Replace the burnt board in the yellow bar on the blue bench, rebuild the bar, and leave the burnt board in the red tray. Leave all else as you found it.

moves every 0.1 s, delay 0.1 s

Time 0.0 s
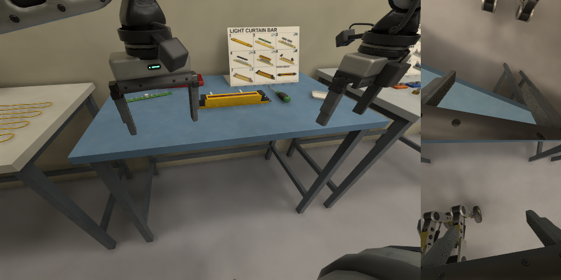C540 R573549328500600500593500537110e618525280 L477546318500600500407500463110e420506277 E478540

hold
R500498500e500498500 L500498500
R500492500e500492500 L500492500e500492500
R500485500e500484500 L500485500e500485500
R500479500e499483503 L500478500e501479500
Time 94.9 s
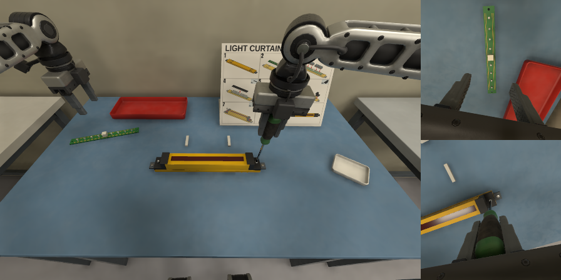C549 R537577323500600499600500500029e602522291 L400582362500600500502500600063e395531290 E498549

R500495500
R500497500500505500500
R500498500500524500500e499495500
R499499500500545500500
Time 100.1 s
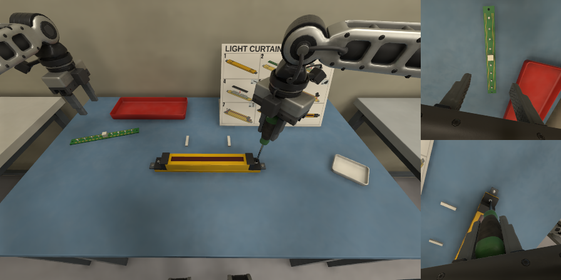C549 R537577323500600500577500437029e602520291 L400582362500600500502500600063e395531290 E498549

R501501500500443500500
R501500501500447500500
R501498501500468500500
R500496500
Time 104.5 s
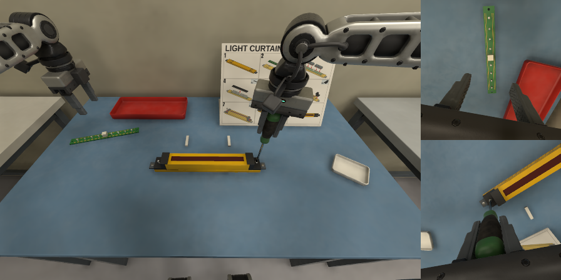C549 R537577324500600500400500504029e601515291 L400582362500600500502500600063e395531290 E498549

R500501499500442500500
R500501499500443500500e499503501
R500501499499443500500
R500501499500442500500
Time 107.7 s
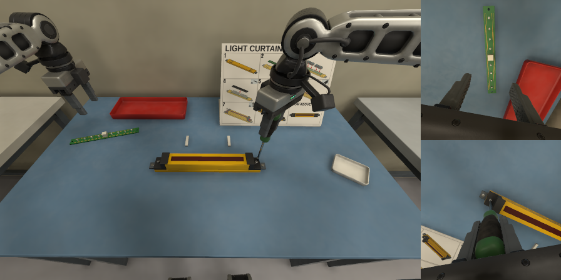C549 R537575324500600500406500467029e601515291 L400582362500600500502500600063e395531290 E498549

R501500501501557500500
R501499500501557500500e501495498
R501499500500557500500
R501500500499558500500e499494499
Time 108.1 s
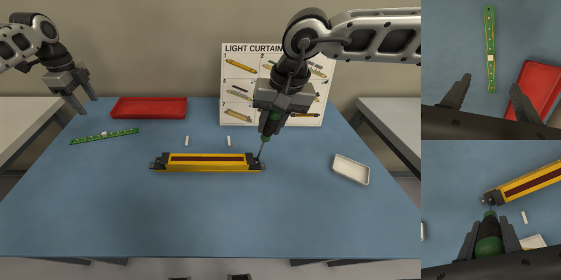C549 R537575324500600500409500541029e601513291 L400582362500600500502500600063e395531290 E498549

R501500500500558500500
R500499500500557500500
R501500499500557500500
R501500499500553500500e499494499
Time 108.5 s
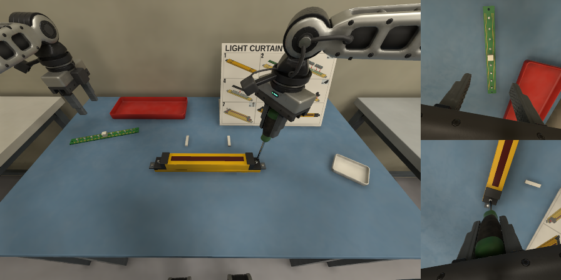C549 R537575324500600500482500598029e601511290 L400582362500600500502500600063e395531290 E498549

R501500500500533500500
R500499500500512500500
hold
hold
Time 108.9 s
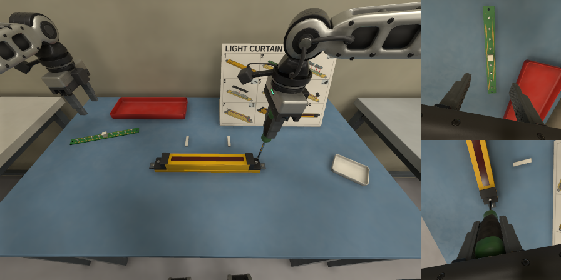C549 R538575324500600500502500600029e601510290 L400582362500600500502500600063e395531290 E498549

R499503500
R499505500
R500505500
R500503500500496500500
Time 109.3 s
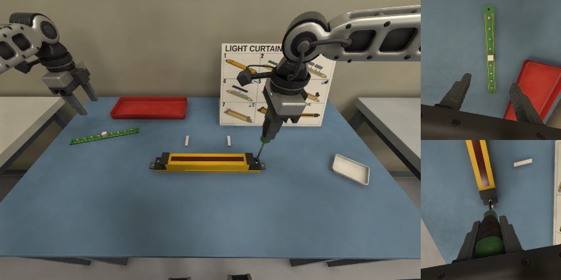C549 R537576324500600500501500600029e600511290 L400582362500600500502500600063e395531290 E498549

R500502500500476500500
R499501500500455500500
R499501500500446500500
R499501500500444500500e500503501
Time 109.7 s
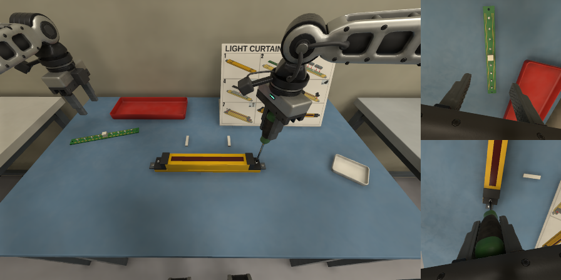C549 R537577324500600500448500586029e600513291 L400582362500600500502500600063e395531290 E498549

R499502500500443500500
R499502500499443500500
R500502500499444500500
R500502500499444501500e500502500
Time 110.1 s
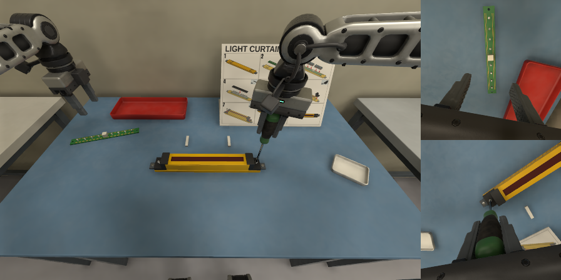C549 R537577324500600500400500507029e601515291 L400582362500600500502500600063e395531290 E498549

R500502499500443501500
R500502499500443500500
R500502499500444500500
R500502499500444500500
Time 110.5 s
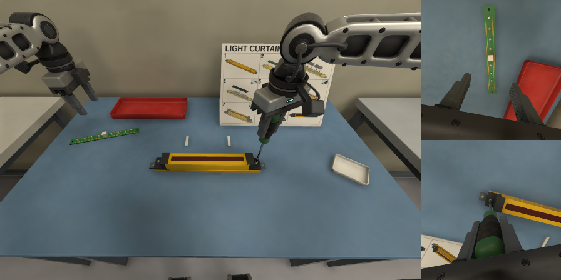C549 R537576324500600500422500437029e601516291 L400582362500600500502500600063e395531290 E498549

R500502499500443500500e501503500
R500502499500443500500
R501502500499444500500
R501502500499444500500
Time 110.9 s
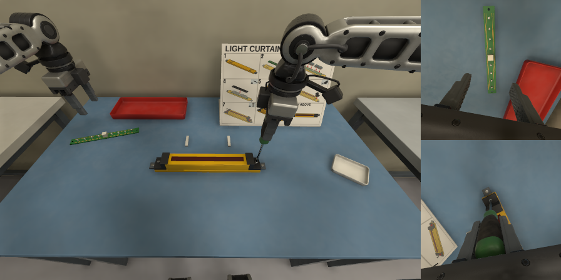C549 R537576323500600500496500400029e601517291 L400582362500600500502500600063e395531290 E498549

R501502499500443500500e500502500
R501502499500443500500
R501502500500444500500
R501502500499444500500
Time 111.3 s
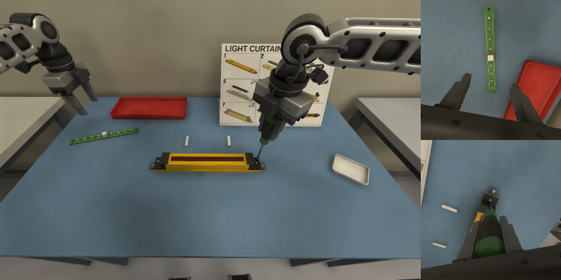C549 R537576323500600500572500431029e602519291 L400582362500600500502500600063e395531290 E498549

R501502500500443500500e500502500
R501502500500443500500
R501502501500443500500
R501502501499444500500
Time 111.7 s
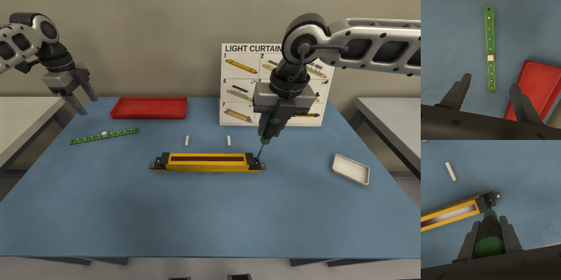C549 R537576323500600500598500520029e602520291 L400582362500600500502500600063e395531290 E498549

R501502501499444500500e500500500
R501502501500447500500
R500502500500467500500
R500502500500488500500
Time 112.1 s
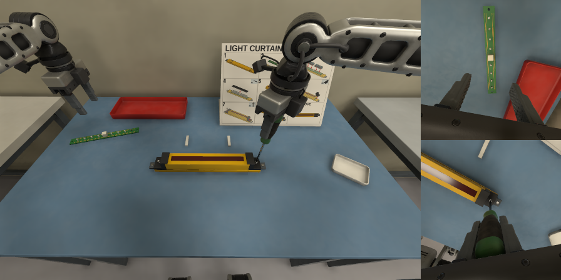C549 R537576324500600500570500572029e602520291 L400582362500600500502500600063e395531290 E498549

hold
hold
R500498500500503500500 L514504492
R501492500500504500500 L529509484
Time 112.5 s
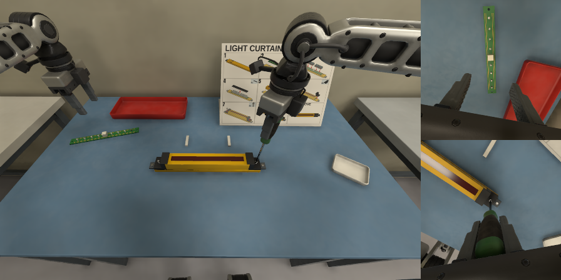C549 R537576323500600500569500572029e602520291 L402583360500600500502500600063e394532289 E498549

R501480500500503500500 L539511478
R503472502500503500500 L543512475
R512476509500510500500 L545513474
R524486517500519500500 L545513474e497505496
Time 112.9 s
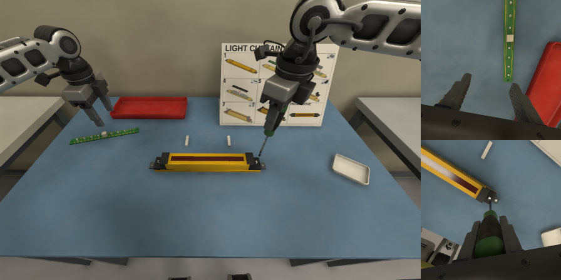C549 R541566326500600500577500563029e603516290 L423589349499600500502500600063e390535285 E498549

R535493523500527500500 L545512474e500505499
R540496527500531500500 L545513474e503506502
R541498529500532500500 L546514474e506507505
R542498529500532499500 L545513474
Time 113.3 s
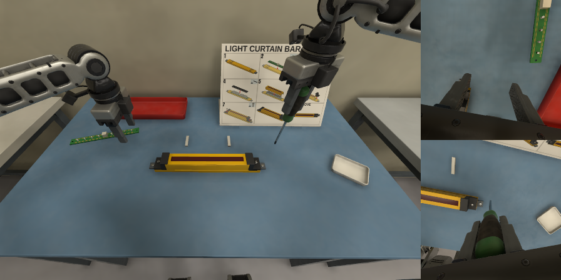C549 R559565338500600499598501522029e607517285 L442594337500600500502500600063e390538285 E498549

R542498528501532499500 L545513475
R542497528501532500500 L543513476
R541498528500531500500 L536517479
R539498527500530499500 L526520485
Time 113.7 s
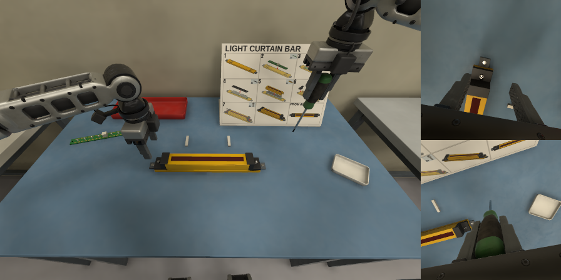C549 R575564348499600499598501480029e608517285 L457600328500600500502500600063e396543290 E498549

R531498522501524499500 L513521492
R521499515501516499500 L504519497
R510499507500508500500 L500517500
R503500502500503500500 L500516501
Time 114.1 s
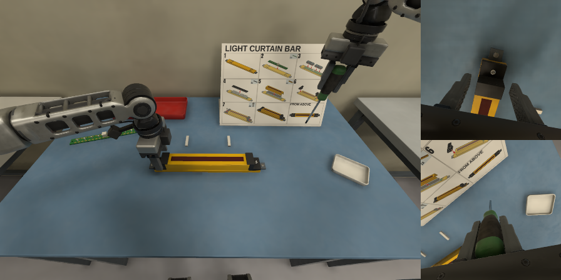C549 R585563355499600500589500454029e606517286 L461609325500600500502500600063e399547290 E498549

L500514500
L500510500
L500505500
hold
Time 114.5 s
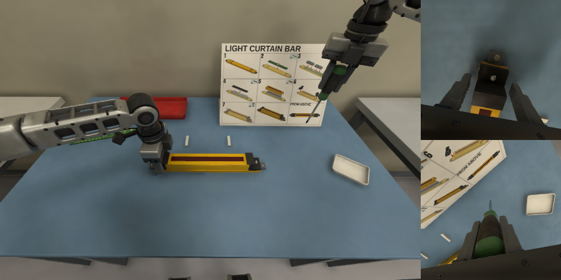C549 R585563355500600500589500454029e606517286 L461613325500600500502500600063e399549290 E498549

hold
L500500500
L500501500500500500460
L500501500500500500460
L500501500500501500460
L500500500500500500490
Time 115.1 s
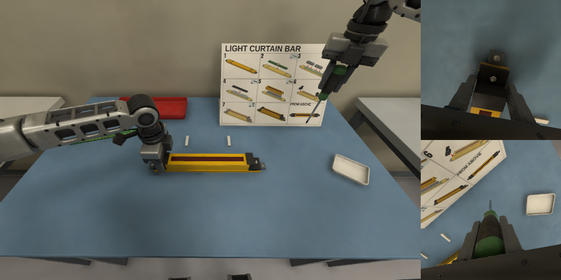C549 R585563355500600500589500454029e606517286 L461613325500600500503500600043e399549290 E498549

L500500500500500500490
L500498500500500500490
L500495500
L500490500
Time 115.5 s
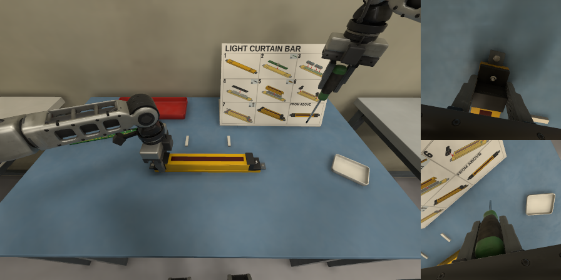C549 R585563355500600500589500454029e606517286 L461612325500600500503500600044e399549290 E498549

L499488498
L497486488e491491496
Re499496500 L495486476e486491491
L492491462e480495484
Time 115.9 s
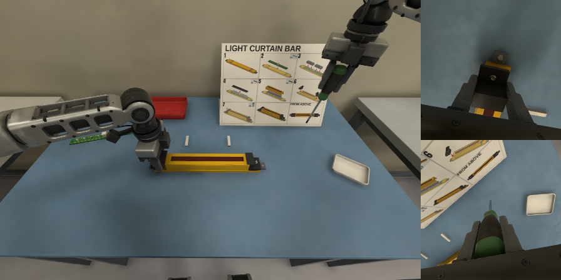C549 R585563355500600500589500454029e606517286 L460606320500600500503500600044e395546288 E498549

L491500455e479500480
L492514463
L495524477
R500500501 L498522489
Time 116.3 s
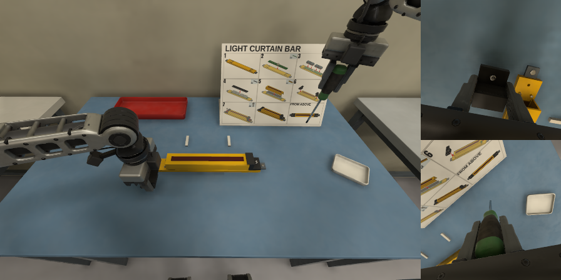C549 R585563355500600500589500454029e606516286 L456612304500600500503500600044e389548281 E498549

L500515497
L500509500
L500506500
hold
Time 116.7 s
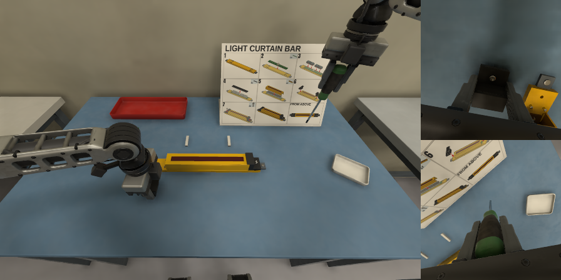C549 R585563355500600500589500454029e606516286 L456616304500600500503500600044e389550280 E498549

hold
hold
L500500501500500500520
hold
hold
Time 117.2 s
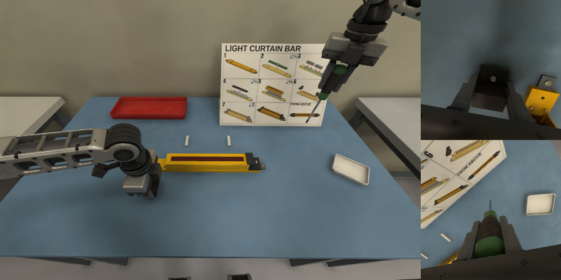C549 R585563355500600500589500454029e606516286 L456616304500600500503500600064e389550280 E498549

hold
L500498500
L500495500
L500490500
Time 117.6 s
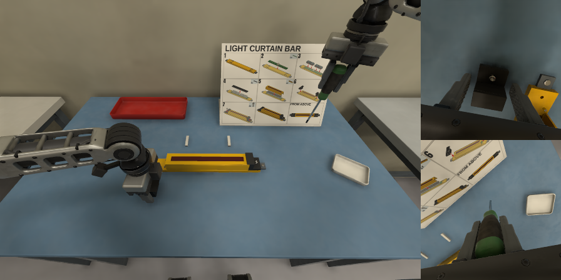C549 R585563355500600500589500454029e606516286 L456615304500600500503500600064e389549280 E498549

L500486499
L500484499
L500483500
L503480502
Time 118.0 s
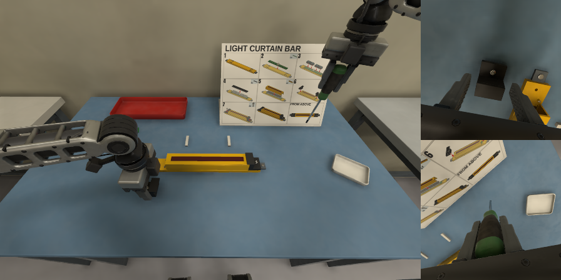C549 R585563355500600500589500454029e606516286 L456607304500600500503500600064e388547281 E498549

L510475503
L524478506
L538489510e531499530
L548497513e540503533
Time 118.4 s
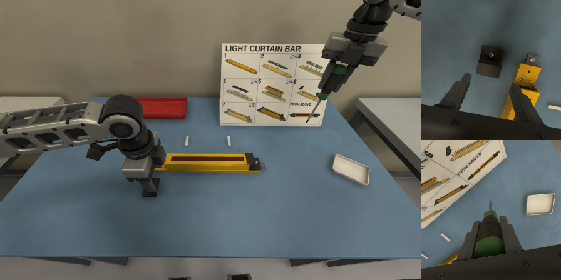C549 R585563355500600500589500454029e606516286 L466600307500600500503500600064e396545289 E498549

L551500514e546504531
L551500513
L551500513501500499500
L551500514
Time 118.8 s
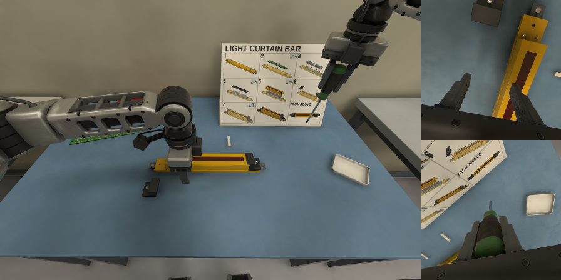C549 R585563355500600500589500454029e606516286 L489600312500600500503500600064e418547301 E498549

L551500514
L551500514
L551500514
L551500515
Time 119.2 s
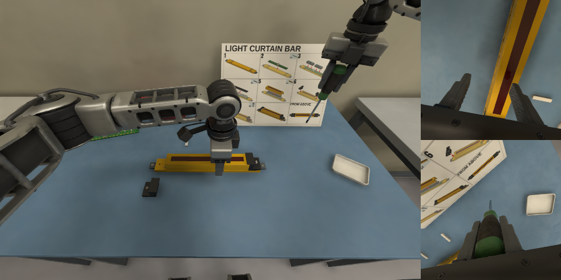C549 R585563355500600500589500454029e606516286 L514600318500600500503500600064e440547305 E498549

L551500515
L546504513
L536510510
L523515507
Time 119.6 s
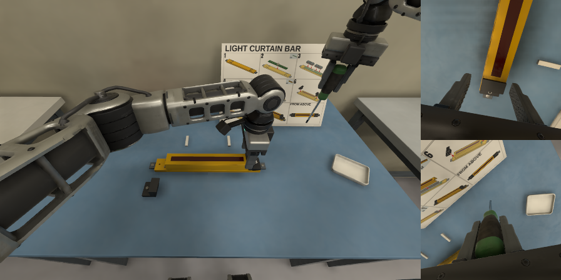C549 R585563355500600500589500454029e606516286 L531602323500600500503500600064e461546302 E498549

L509517504e511504496
L501518502e503506498
L499518501e501508498
L500516500e501507498
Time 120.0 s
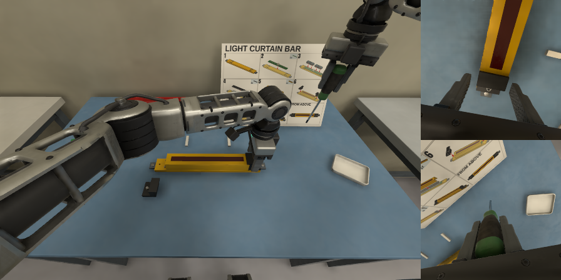C549 R585563355500600500589500454029e606516286 L533610323500600500503500600064e465549301 E498549

L500512501
L500507500
L500503500
hold
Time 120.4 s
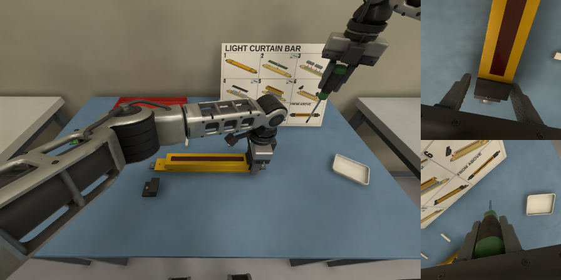C549 R585563355500600500589500454029e606516286 L533613323500600501503499600064e465550300 E498549

hold
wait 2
L500500500499500500460
L499500500499500500460
L500500500500500500460
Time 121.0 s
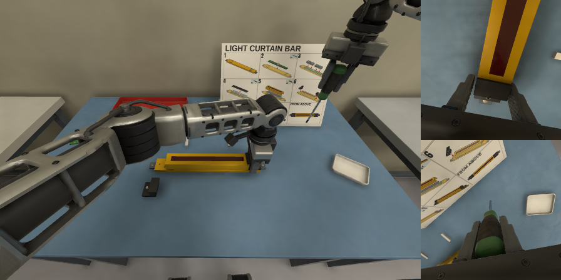C549 R585563355500600500589500454029e606516286 L533613323500600500503500600043e465550300 E498549

L500500500500500500490
L500499500500500500490
L500497500500500500490
L500495500
L500491500
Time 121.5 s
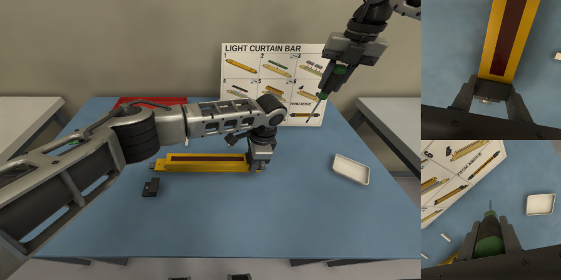C549 R585563355500600500589500454029e606516286 L533612324500600500503500600044e465550300 E498549

L500488498
L502486489
L505486476
L507491462
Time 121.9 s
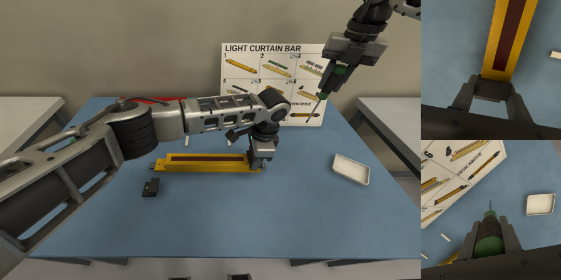C549 R585563355500600500589500454029e606516286 L534607320501600500503500600044e464548301 E498549

L508500455
L507514463
L505524477e505511495
L502522489
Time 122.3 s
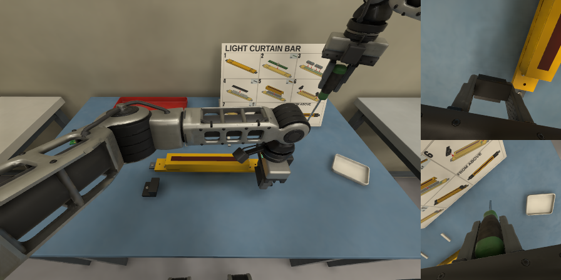C549 R585563355500600500589500454029e606516286 L537610304500600500503500600044e465552300 E498549

L501514497
L500508500
L500506500
hold
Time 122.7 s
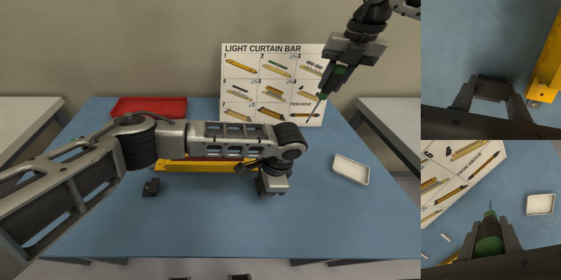C549 R585563355500600500589500454029e606516286 L537616302500600500503500600044e465555299 E498549

hold
hold
L500500500500500500520
hold
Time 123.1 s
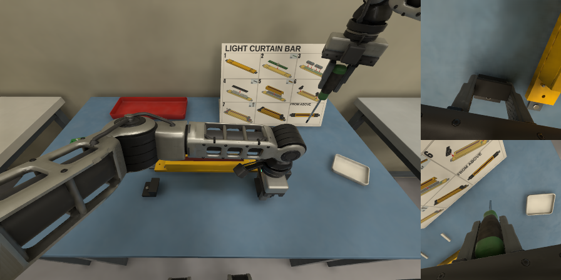C549 R585563355500600500589500454029e606516286 L537616302500600500503500600052e465555299 E498549

hold
hold
L500498500
L500494500
L500490500
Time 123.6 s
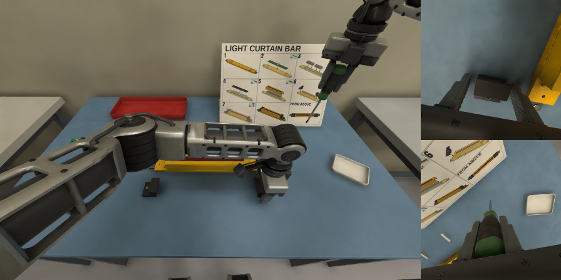C549 R585563355500600500589500454029e606516286 L537616302500600500503500600064e465554299 E498549

L500486500
L500483500
L500482500
L496480502
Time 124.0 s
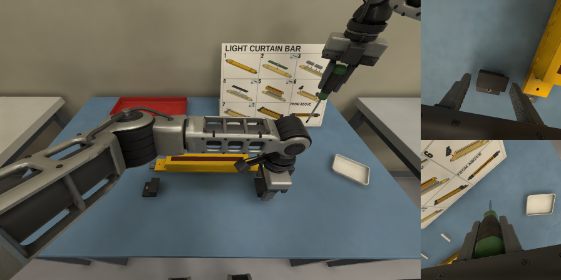C549 R585563355500600500589500454029e606516286 L537609302500600500503500600064e465551300 E498549

L489475506
L478479512
L464489519
L455497524
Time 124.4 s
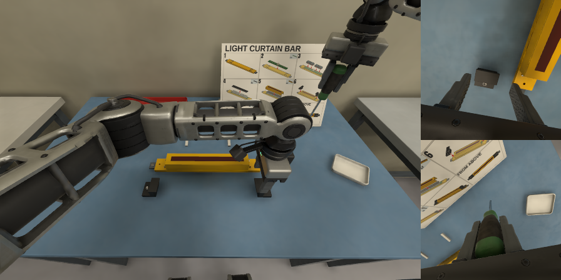C549 R585563355500600500589500454029e606516286 L528600308500600500503500600064e455548303 E498549

L452500525e455496505
L452501525
L452500526
L458505523
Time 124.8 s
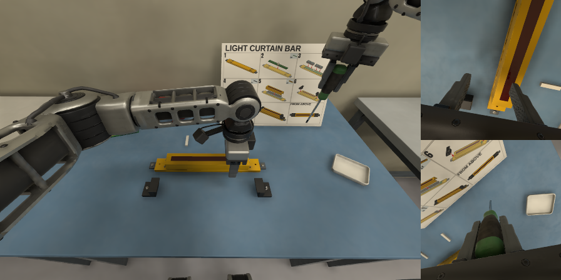C549 R585563355500600500589500454029e606516286 L509600318501600500503500600064e436546305 E498549

L467514517
L480519510
L491517504
L498515501
